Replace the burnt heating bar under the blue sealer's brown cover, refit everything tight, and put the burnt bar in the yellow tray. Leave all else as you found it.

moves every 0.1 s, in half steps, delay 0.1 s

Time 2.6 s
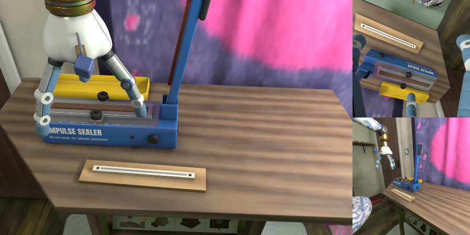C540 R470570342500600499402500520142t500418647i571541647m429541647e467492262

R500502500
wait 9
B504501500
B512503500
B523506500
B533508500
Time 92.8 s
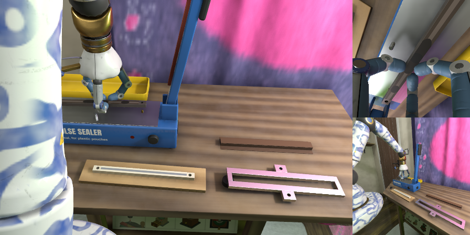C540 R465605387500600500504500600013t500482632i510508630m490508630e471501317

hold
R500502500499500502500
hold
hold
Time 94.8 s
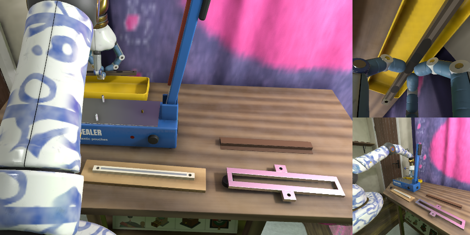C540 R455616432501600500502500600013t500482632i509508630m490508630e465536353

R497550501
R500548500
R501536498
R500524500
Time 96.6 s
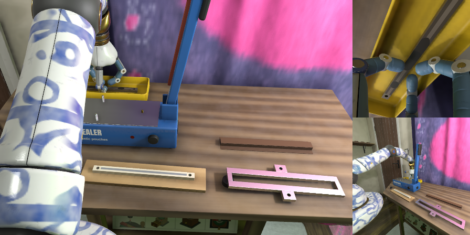C540 R454627432501600500502500600017t500480631i512509630m487509630e465540355

R499462497i501501500
R503442476t500494501i506504501m494503501
R506436443500502500500i509504502m492503502
R509438416i508503502m493502502
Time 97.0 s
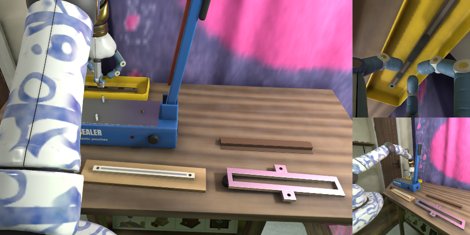C540 R455616427501600501503499600029t500475632i517512631m482512631e466530349

R510442406t500499500i505501501
R514450399497502501500i503500501m498500501
R517462395m498500501
R520474393497502501500
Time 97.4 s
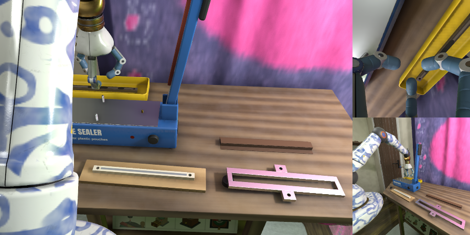C540 R458606407501600501504499600035t500474632i522513632m478513632e468511332

R526486392
R533496391497502501500
R537502392
R543506395497502501500
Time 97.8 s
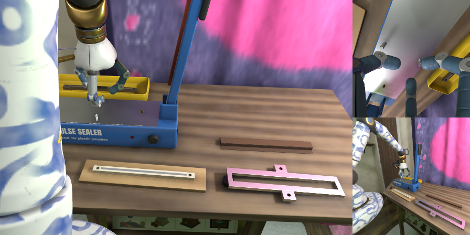C540 R464603385500600501505499600036t500474632i522513632m478513633e470500314

R549510399
R560520405498502499500
R566530414
R573538422498502499500
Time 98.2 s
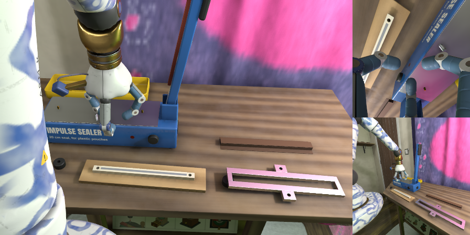C540 R474606367500600501506499600036t500474632i522513632m478513633e470495302

R579544431
R574542444497502501500
R561534462
R540522477
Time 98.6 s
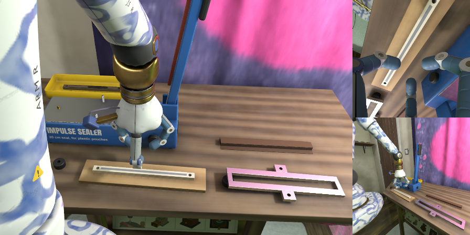C540 R490614353499600500507500600036t500474632i522513632m478513633e474494298

R518510490
hold
R500502500
hold
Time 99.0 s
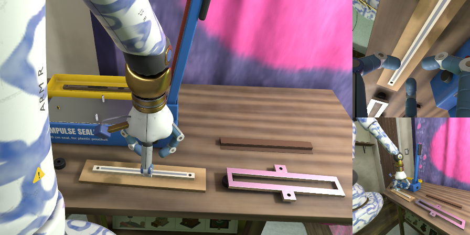C540 R493615352500600500508500600036t500474632i522513632m478513633e475495299

R500512500
R500528500
R502544501
R501548503
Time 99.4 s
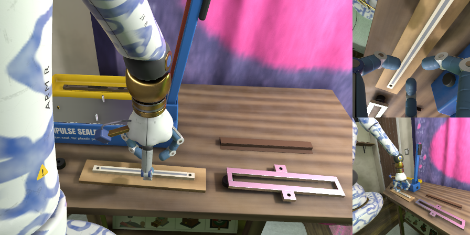C540 R493620352500600499508501600036t500474632i522513632m478513633e476496302

R499542502
R500532500
R501518498
hold
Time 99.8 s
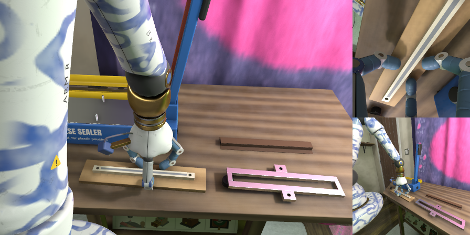C540 R493626352500600500508500600036t500474632i522513632m478513632e478498308

R498504499
Rt500503500i498499500m502499500
Rt500509500i493496500m507496500
Rt500503500i497498500m503499500
Rt500502499i497498498m503498498
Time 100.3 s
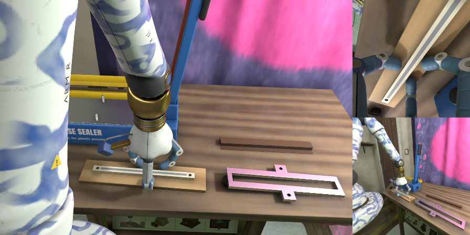C540 R493627352500600500508500600026t500479632i519511632m481511632e478498308

Rt500503498i494496497m506497497
Rt500505498i493496496m507496496
Rm506497497
Rt500505498i496497498m504497498
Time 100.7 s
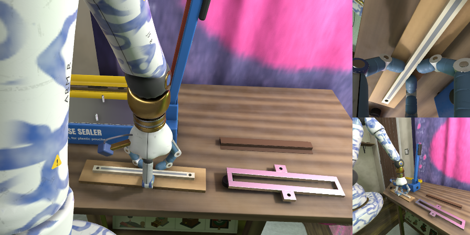C540 R493627352500600500508500600018t500481631i513508630m486508630e478498308

Rt500505498m503497499
Rt500506498i497496499
Rm503496499
hold
Rt500506497i497495498
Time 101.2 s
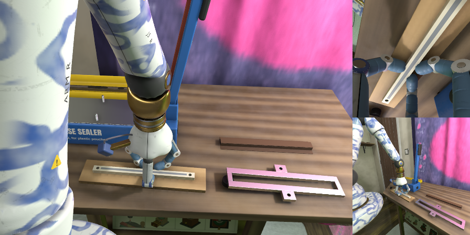C540 R493627352500600500508500600015t500482632i512508630m488508630e478498308

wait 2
R500496500
R500488500
R500478500i496496497m504496497
R500474500
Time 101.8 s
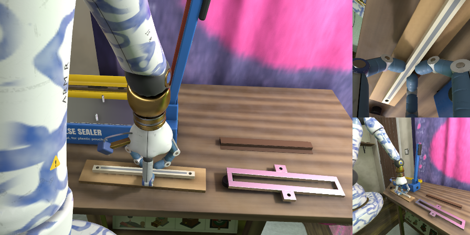C540 R493625352500600500508500600015t500482632i512508631m488508631e477497305

R500482500
R500494500
hold
hold
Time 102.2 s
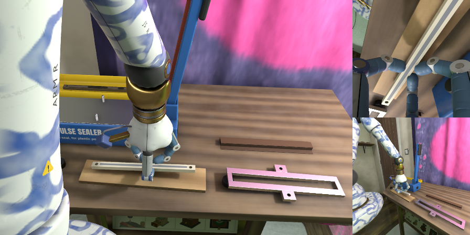C540 R493621352500600500508500600014t500482632i510508630m490508630e476496303

R483488509502500501500
R463474519
R443460533502498501500
R434452544501498503500
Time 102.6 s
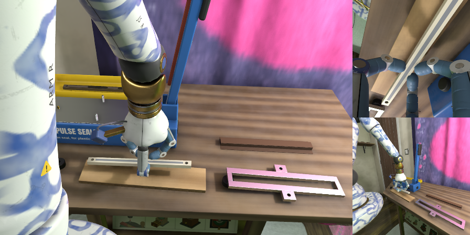C540 R488617355500600500507500600013t500482632i510508630m490508630e473495301

R430448554502498504500
R435448561
R443454571502498504500
R449464581502498504500
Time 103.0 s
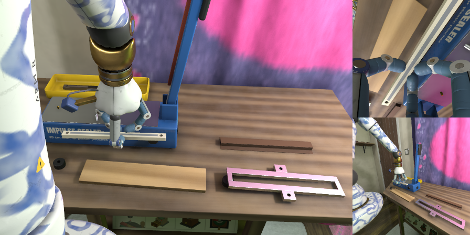C540 R474606366498600502506499600013t500482632i510508630m490508630e470495301

R457482591504498505500
R467498590504498505500
R481518566
R492530537
